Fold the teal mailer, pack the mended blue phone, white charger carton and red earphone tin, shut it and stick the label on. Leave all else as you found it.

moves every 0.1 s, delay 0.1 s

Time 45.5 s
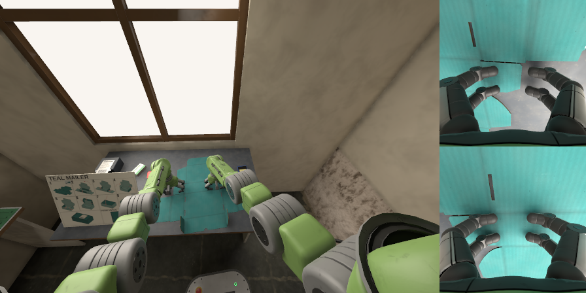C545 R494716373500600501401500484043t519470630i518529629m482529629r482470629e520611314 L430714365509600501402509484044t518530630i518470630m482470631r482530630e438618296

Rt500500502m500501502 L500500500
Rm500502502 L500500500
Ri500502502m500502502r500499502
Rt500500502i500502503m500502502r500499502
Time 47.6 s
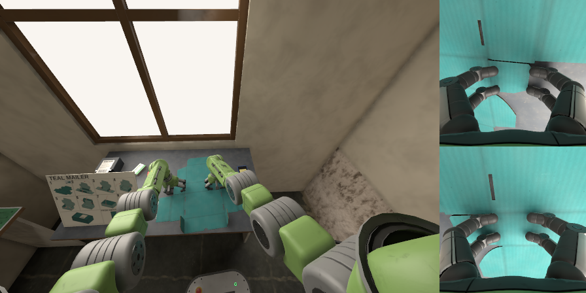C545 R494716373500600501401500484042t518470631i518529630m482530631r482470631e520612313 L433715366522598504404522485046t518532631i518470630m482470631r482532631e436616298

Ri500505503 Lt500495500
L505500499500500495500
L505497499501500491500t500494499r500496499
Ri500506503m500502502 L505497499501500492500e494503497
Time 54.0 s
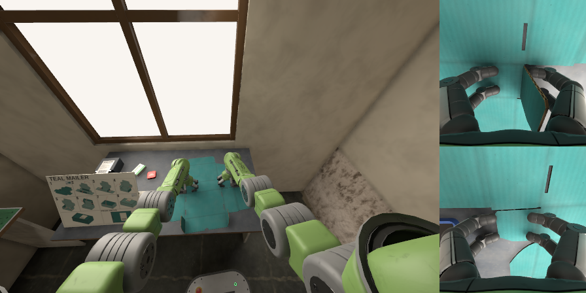C545 R512717378492600499402492484045t518468631i518529630m482530630r482469630e532618313 L449717368501600501401501484044t518530630i518470630m482470631r482530631e449618299

R497500497498500511500r500507498 Li500493504
R497499497497500514500
R497500497498500510500r500506499
hold
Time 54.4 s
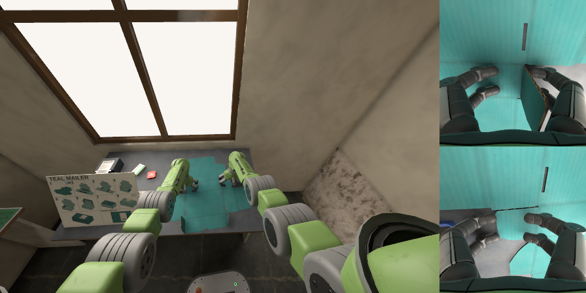C545 R512716378479598497404479485040t518468630i518525629m482525629r482469630e536618313 L448717367500600501401501484043t518530630i518471630m482470631r482530631e449618299

hold
R495501497500500502500i500501501m500501501r500504500 Li500492504
R495498497499500507500t500502501i500502501m500502501
R495496497498500509500r500504499 Lm500492503
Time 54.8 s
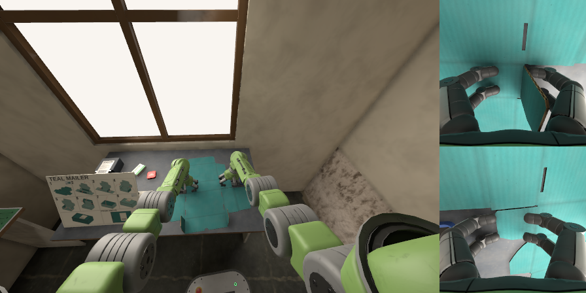C545 R512715378475597496404475485042t518467631i518525629m482525629r482468631e538618313 L449717367501600501401501484043t518530630i518471630m482470631r482530631e449618299

R496497498499500506500
R495497498500500504500t501504499i500499500m500499500r500507498 Li500491504
R495494498500500504500t501505498
R494493497499500504500i500498499r500508497
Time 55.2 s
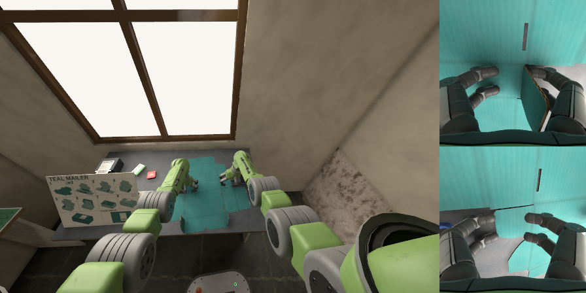C545 R511713378468595495407467485042t519466631i518525630m482525629r482467631e539619312 L448717367501600501401501484044t518530630i518471630m482470630r482530631e449618298

Rr500508498
Ri500501500r500507498 Li500491504
R499499499t500500501i500506501m500505501r500498501 Li500492504m500495503
Ri500506502
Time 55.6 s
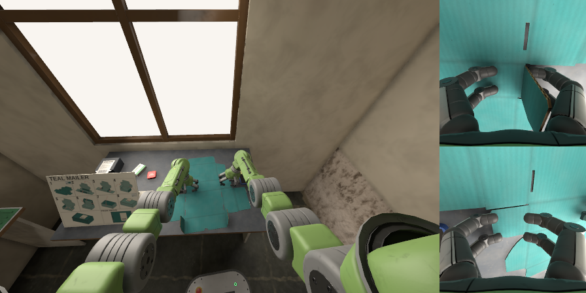C545 R510712377466594495407466485039t519471630i518526629m482526630r482473629e540619312 L449716368501600501401501484046t518530630i518468631m482467631r482530631e450618298

R502500500500500498500i500504501 Lm500497503
R505502501501500492500 Li500494504
R507506501502501487500 Lm500497503
R506513501502501485500 Lm500497503
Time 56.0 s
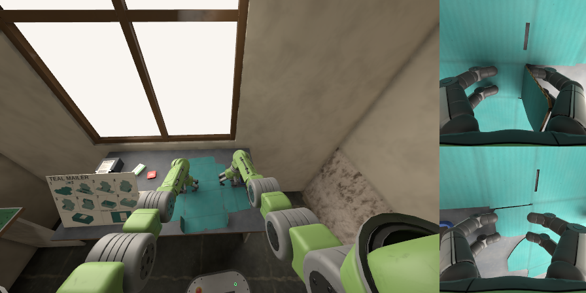C545 R512714378476597496404476485043t519470631i518530630m482530630r482471630e538619311 L449716368501600501401501484045t518530630i518469631m482468631r482530631e449618298

R502515500502500487500 Lm500498503
R497508500
R494505497501500498500r500499501
R493504496 Li500494504
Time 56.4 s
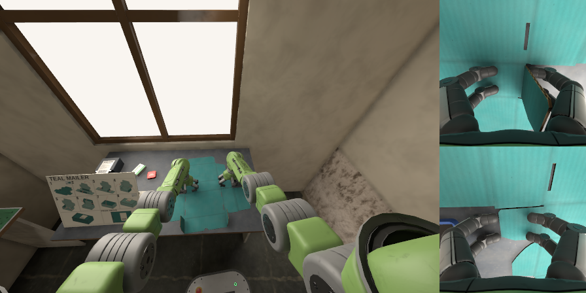C545 R513717379488599499402488485043t519471630i518530630m482530630r482471630e534616315 L449716368501600501401501484045t518530630i518469631m482468631r482530631e449618299

R493504495t499499501 Lm500499502
Rt499500501r500500501
Rt499501501r500501501
Rt500502502
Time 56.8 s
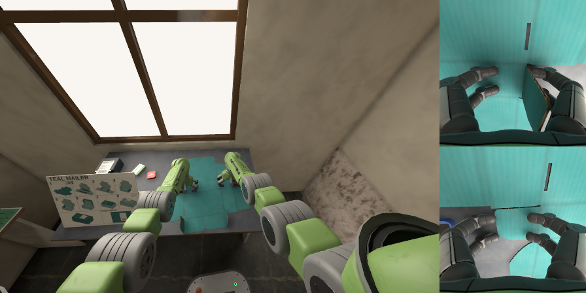C545 R511717379489599499402489485046t518468630i518530630m482530630r482468630e532616314 L449716368501600501401501484044t518530630i518470631m482469631r482530631e449618299

Rt500503502r500502502
Lm500499501
Rt500504501
R496505495499500503500r500503501
R496504494499500505500t500505501
R496503494498500507500r500504501
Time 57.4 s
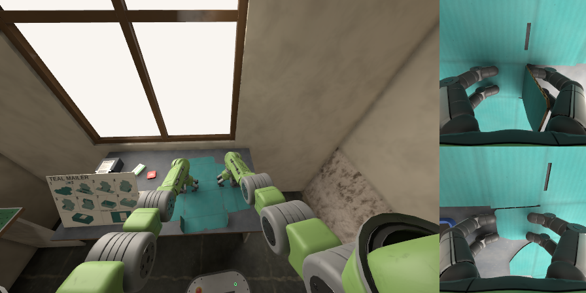C545 R511716379487599499402487485046t518468631i518530630m482530630r482468631e533617313 L449716368500600501401501484044t518530630i518470631m482469631r482530631e449618299

R496503494498500507500t500506501
R495503494498500507500 Li500492504
R495503494499500508500t500507500r500505500 Li500492504
R495503494499500508500 Li500492503m500499501
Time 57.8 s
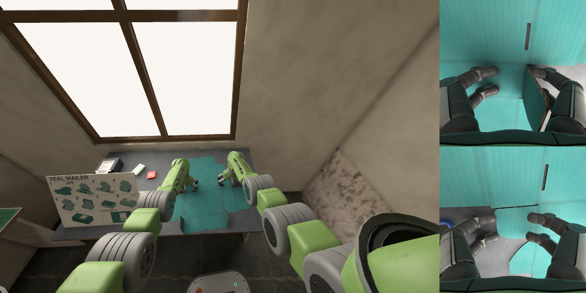C545 R511715378480598497403480485046t518468632i518530630m482530630r482469632e535617313 L448716368500600501401501484044t518530630i518470631m482470631r482530631e449618299

R495502494499500507500t501507499 Li500492503
R495502495498500507500 Lr500500499
R496501495498501506500r500505499 Lt500499501m500498501
R496501495499501505500t500507499
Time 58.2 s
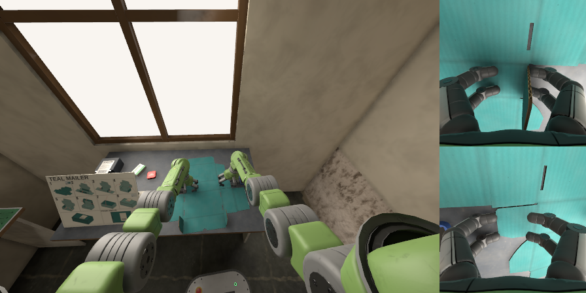C545 R511715378473596496405472485044t519469632i518530630m482530630r482470632e538617314 L448717367500600501401500484045t518531630i518470630m482471630r482531630e449618299

R495500495499500504500 Li500492504r500499500
R495499495499500504500r500504498
R496498496500501504500 Lt500498500i500492504
R496498496t500507498
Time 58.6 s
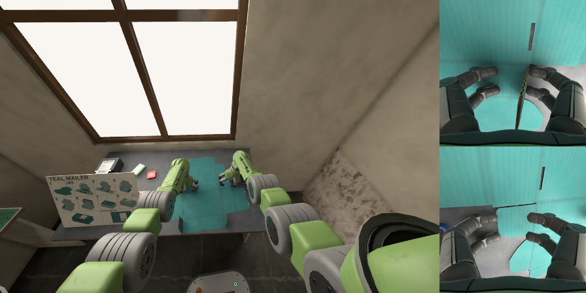C545 R511714377469595495406469485044t519470632i518530630m482530630r482470631e539618313 L448717367500600501401500484045t518531631i518470630m482471630r482531630e449618298

R495497497
R495496497499500502500t499506497 Lm500497501r500498500
R495496497 Lt500497499
R495497498 Li500492505m500497502
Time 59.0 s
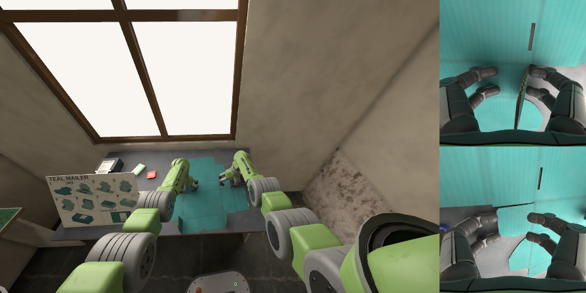C545 R511713377467594495407467485043t518470631i518530630m482530630r482470630e539619312 L448717367500600501401500485045t518531631i518470630m482471630r482530630e449618298

R495498498r500503499
Lm500497502
hold
Lm500496502
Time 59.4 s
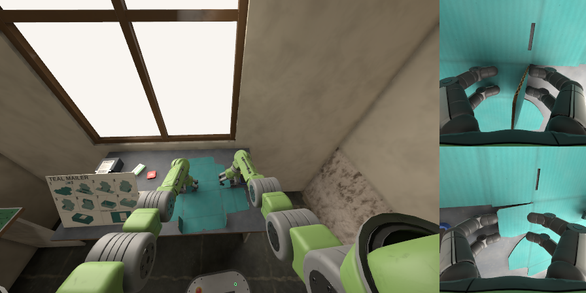C545 R511712377467594495407467486043t518470630i518530630m482530630r482471630e539619312 L448717367500600501401500484045t518531631i518470630m482470630r482530630e449618298

R494496497 Lt500497498
R490488496500501501500r500502500 Lt500496498
R485481494t501505498
R479479493500501501500t501506498
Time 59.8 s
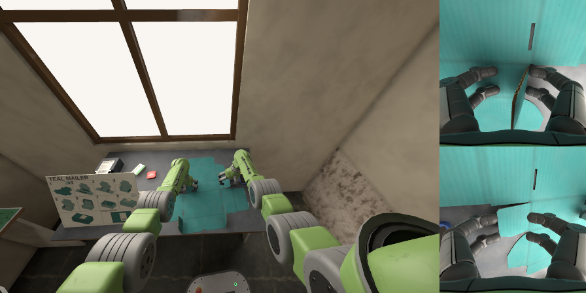C545 R509709377467594495407467486044t518470630i518530630m482530630r482470630e539621308 L448717367500600501401501484045t518531631i518470630m482470630r482530630e449618298

R473482493
R467489492t500505500r500502501e488495497 Le502502501
R465495492r500501503 Lm500496502r500499500
R469503492t500501503r500498505 Li500493505
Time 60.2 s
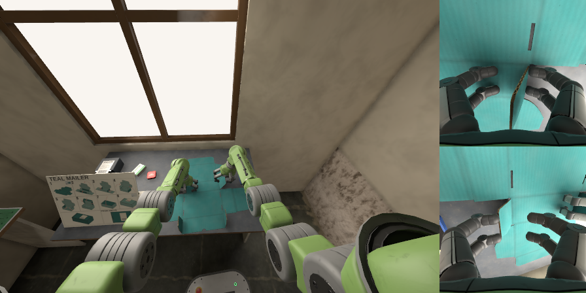C545 R499699376468595497406467486038t519475627i518530630m482530630r482475626e534619306 L448717368501600501401501484045t518531631i518469631m482470631r482530630e449618299

R474512493t500498504r500495506 Lt500496498
R479521493t500495505r500491507 Lr500500501
R481523496t500494503r500494502 L502506495499500501500r500501500
R484522498t500495502r500498499
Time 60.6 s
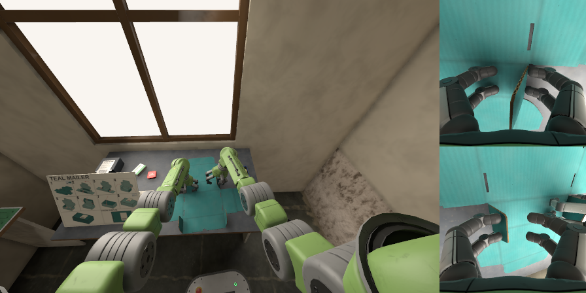C545 R489704373467594495407467487040t519474631i518530630m482530630r482471632e530618308 L449716368501600501401501484045t518530630i518469631m482469631r482529631e449618298

R488520498t500496501 Lm500498502
R492514498t500498500r500500499e494498508 Li500495505
R497508498e497501504 Li500495504m500498501e502502501
Rt500500499e499501502
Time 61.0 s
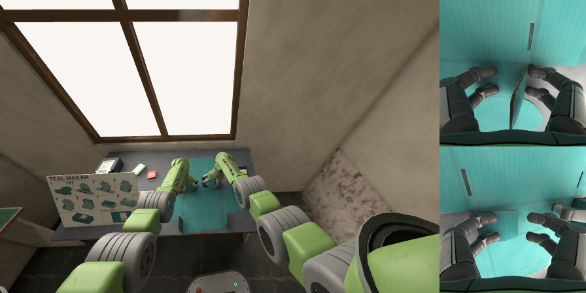C545 R485711373467594495407466487044t519470631i518530630m482530630r482470631e527617311 L449716367501600501401501485045t518530630i518469631m482469631r482530631e449619298

R503498500 Lm500498501
R508491500 Li500495504
R514486501
R520486501
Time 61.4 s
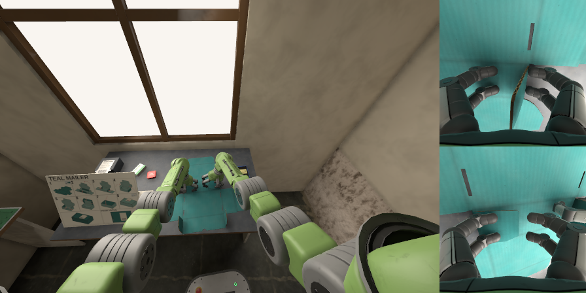C545 R486709373467594495407466487044t519470631i518530630m482530630r482471630e529619308 L449716367501600500401501485045t518530630i518469631m482469631r482530631e449618298

R522491502500500498500 Lm500499501
R521500502501500491500 Li500496504
R515505502501500487500 Lt500496499
R507504501501500491500
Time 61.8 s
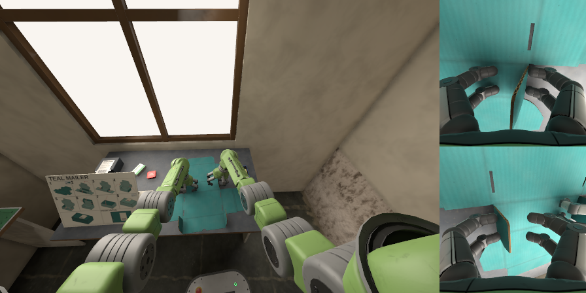C545 R495708374476597497404476486044t519470631i518530630m482530630r482470630e530619307 L449716367501600501401501484045t518530630i518469631m482470631r482530631e449618298

hold
Lt500495499
R501499499
hold
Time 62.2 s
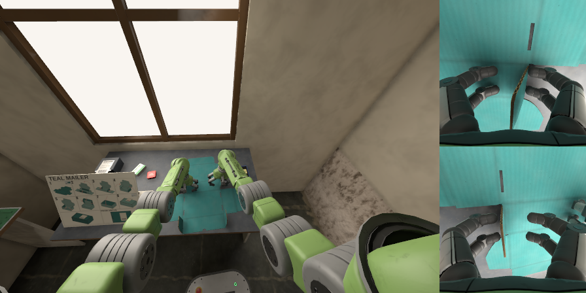C545 R496708374479598497403479486044t519470631i518530630m482530630r482470630e530619307 L449716367501600500401501484045t518530631i518469631m482470631r482530631e449618298

hold
R502501481500500497500t500497502i500504503m500504503r500495503 L502504495
R504503462501500494500t500493508i500510511m500510511r500490511 L502500495i500497503
R503503450501500492500t500486515i500510514m500510514r500490514 L502497495
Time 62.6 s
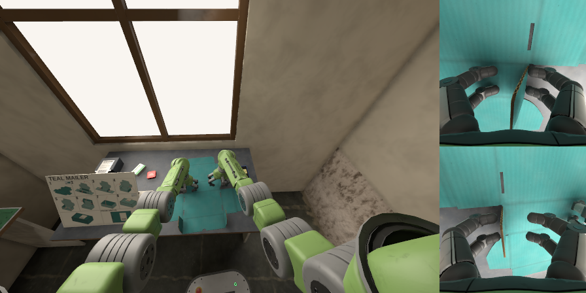C545 R497709366484599498402483486051t519467634i518534635m482534635r482466635e531624297 L449716366501600500401501484045t518529631i518468632m482469631r482530631e450619296

R498499449501500492500t500488513 L501495495m500501500
R489497451501500492500i500506506m500506506r500494506 L501493496i500499501m500501499
R480496454500500493500t500495503e495501470 L501491498t499500500i500502498e501501498
R478502459500500494500t500499500 L500491499t500503501i500503497
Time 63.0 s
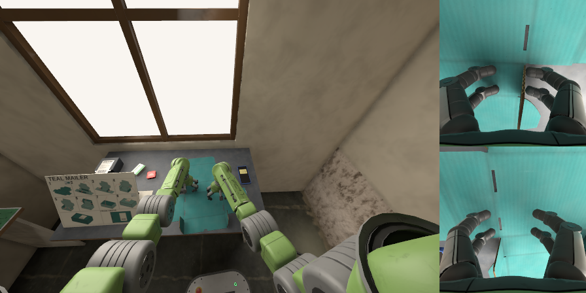C545 R493708347495600500401495486074t519454647i518544646m482544646r482456646e531630279 L449714366500600500401500484043t518526630i518467633m482470631r482530631e450621294

R480511466500500495500 L499491499t500504501
R488516478500500496500 L489484493500501500500
R495516491 L478474487500502500500
R499511497 L481479488
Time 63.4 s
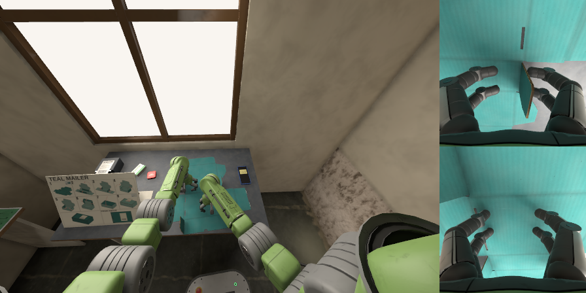C545 R488713337500600501401500486073t519454647i518544646m482544646r482454646e529631275 L444707363500600501401500486044t518530631i518470631m482470631r482530631e448624288

R502511497499500500500i500502501m500502501 L492491494
hold
Rt500501500i500503502m500503501
Ri500504501r500502501
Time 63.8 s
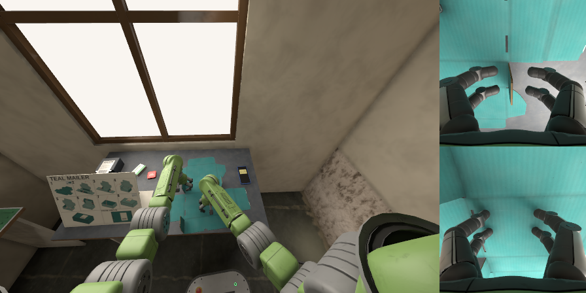C545 R487713339499600501401500486073t519454647i518544646m482544646r482453646e529631276 L442705363500600500401500486044t518530631i518470631m482470631r482530631e447624288

Rm500504501
Ri500504502 L500500500
Ri500505502m500504501r500502502 L499501501
Rm500505501
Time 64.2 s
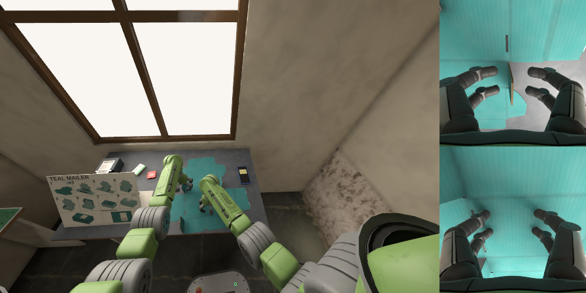C545 R487713339499600501401499486073t519454647i518544646m482544647r482454646e529631276 L442704363500600500401500486044t518530631i518470631m482470631r482530631e447624289

hold
R501511497i500506501 L500500500
hold
Lt500511508i500505503m500505503r500495503
Ri500507501 Li500501503
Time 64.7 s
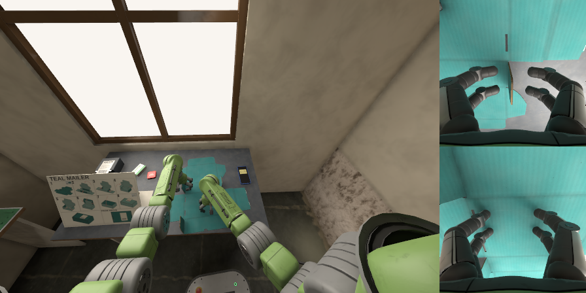C545 R487712339499600501401499486073t519455647i518544647m482546647r482454647e529631276 L442704363500600500401500486046t518532633i518470631m482470631r482530631e447624289

Lt500512507i500500503m500508500r500492500
Lt500513505i500496503m500509498r500491498
Ri500508500 Lt500513505i500496503m500510498r500491498
Lt500511504i500496503m500509499r500492499
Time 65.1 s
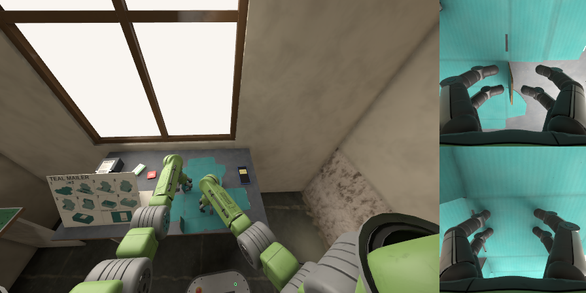C545 R487712339499600501401500486073t519455647i518544647m482546647r482454647e529631276 L442704363500600500401500486065t518550642i518469636m482480631r482520631e447624289

Rm500504500r500502501 Lt500507502i500496502m500508498r500492498
Ri500508500 Lt500504501i500496502m500508497r500492498
Ri500508501m500503500 Li500496503m500508498r500492498
Ri500509501 Lt500501501i500497502m500508498r500492498
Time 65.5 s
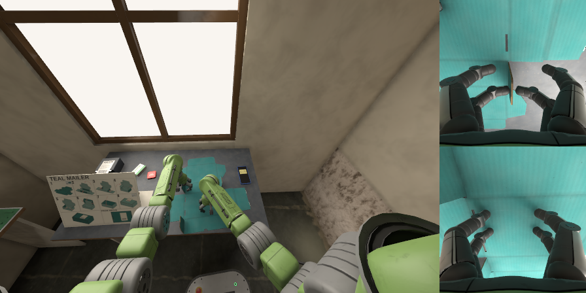C545 R487712339500600501401500486074t519455647i518545646m482546647r482455647e529631276 L442704363500600500401500486079t518557644i518463639m482491629r482509629e446624289

Li500497502m500508498r500492498
Li500496502m500508497r500492497
Li500496502
Li500496502m500508496r500492496
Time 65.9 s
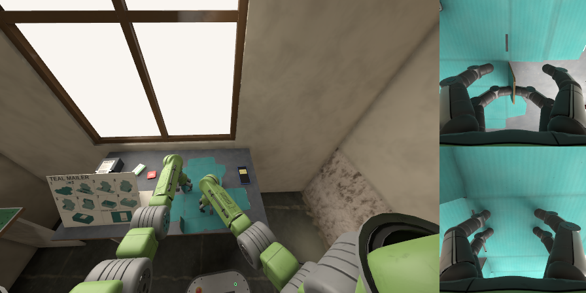C545 R487712339500600501401500486074t519455647i518545646m482546647r482455647e529631276 L442704363500600500401500486084t518558645i518457642m482492630r482508630e446624289

Ri500510500 Li500496502
L499502500i500496502
Li500496502
hold
Rm500502500
Ri500508501
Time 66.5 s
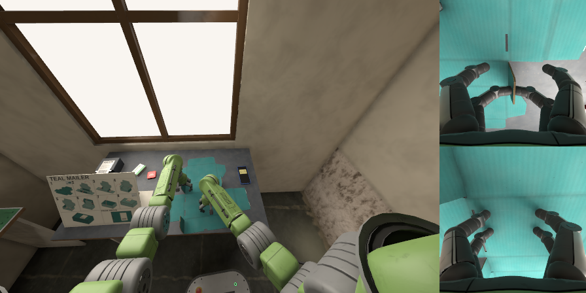C545 R487713339500600501401500486075t519455647i518546646m482546646r482455646e529631276 L442704363500600501401500486089t518558645i518453644m482492629r482508630e446624289

hold
Rr500501501 L502502498506500501500
Rm500501500 L505501494513499502500
L505500490517499503500
L503501488519500503500
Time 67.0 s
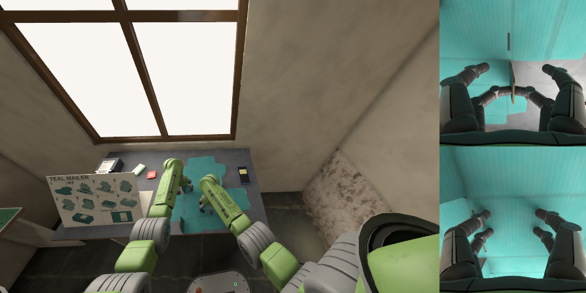C545 R487712338500600501401500486075t519455647i518546646m482546646r482454646e529631276 L444704362498599516401500485089t518558645i518453644m482493630r482508630e448632275

L502502488519500503500
Ri500507501 L502503488518500503500
L502504486517500502500
L502506483515500502500
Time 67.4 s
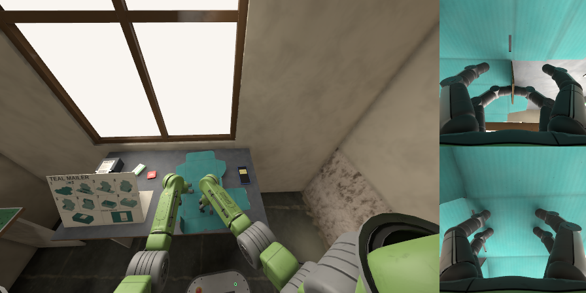C545 R487713339500600500401500486075t519455647i518546646m482546646r482454646e529631276 L444704358494591542401500485089t518558645i518453644m482493630r482507630e450640256

Rm500501500 L503508480
Rm500500501r500501502 L503510478498500500500
Rm500499500 L503511480491500499500
Ri500507501m500499500 L503514480487500499500
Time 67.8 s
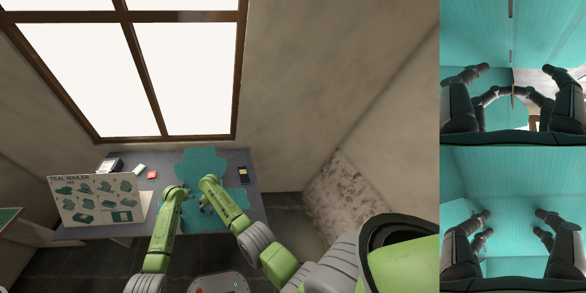C545 R487712339500600501401500486075t519455647i518546647m482546647r482454647e529631277 L446706351494590544401500485089t518558645i518453644m482493630r482507630e450642248

Rr500501501 L503516481486501498500
L502517484485500498500
L502518487484500498500
L502518490483500498500
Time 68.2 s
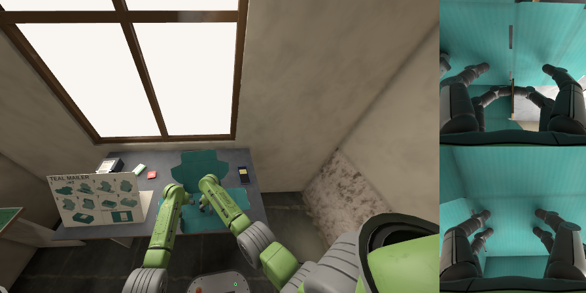C545 R487712339500600501401500486075t519455647i518546647m482546647r482454647e529631277 L447712344497597523401500485089t518558645i518453644m482493629r482508629e450640253

L501514493487500498500
Lt501499500i500495502
Lt502500499i500495501
Lt503502498
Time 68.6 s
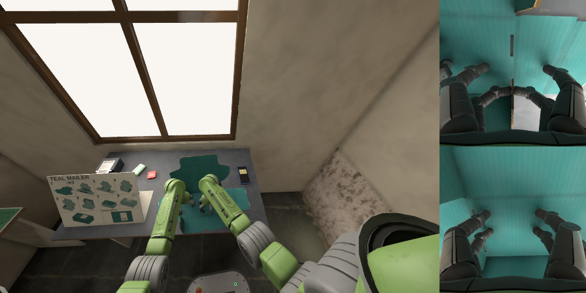C545 R487713339500600501401500486075t519455647i518546647m482546647r482454647e529631277 L447712343498599516401500485090t518559644i518453644m482493629r482508629e449639258

Ri500507501 Lt503503498i500494501
Li500493501
Rt500501500i500504500m500499500r500502500 Lt499497500
R502502497t500506494i500495494m500493494r500507494
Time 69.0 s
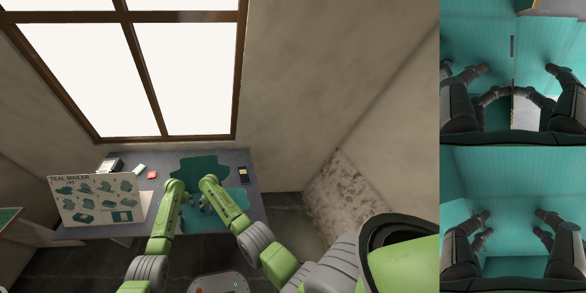C545 R487712339500600501401500486075t519455647i518546647m482546647r482454647e529631277 L448712343499599516401502485092t521561642i518452644m482493629r482508629e449639258

R502489497t500510489i500488487m500488487r500512487
R513483501t500512485i500486485m500488485r500512485 Lt498495503i500495502
R531489503500499500500t500509492i500495497m500497497r500504497 Lt497492503i500496501
R544498503t500505500i500493501m500494501r500506501 Lt496490503i500496501
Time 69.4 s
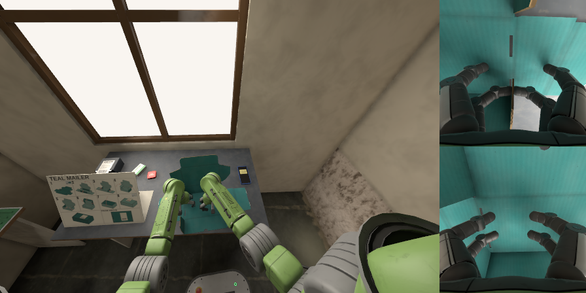C545 R494708338500600500401500486048t519468633i518533634m482533634r482467634e533631273 L448712343499599515401501485090t519557644i518451645m482493629r482508629e450639257

R546499503500499500500t500495505i500498497m500498497r500502497 Lt497488502i500495501
R534499497505500500500t500497499r500502494
R516500486511500501500t500501494 Lt501494500i500494501
R505499480515500502500t500505495i500498497m500498497r500502497
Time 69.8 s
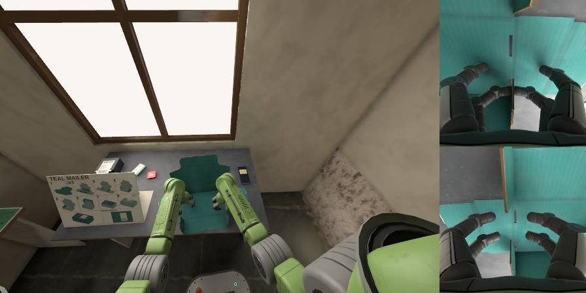C545 R508708336498599510401499485046t519468632i518530631m482530631r482470630e541634263 L447712343498599514401500485085t516552645i518451645m482493629r482508629e450638257

R502498478516500502500t500509495i500489496m500489496r500511496
R503498479516500502500t500501499i500500501m500500501r500500501
R503499479516500502500t500500501i500501501m500502501r500498501
R503500480516500502500t500497501i500506502m500506502r500494502
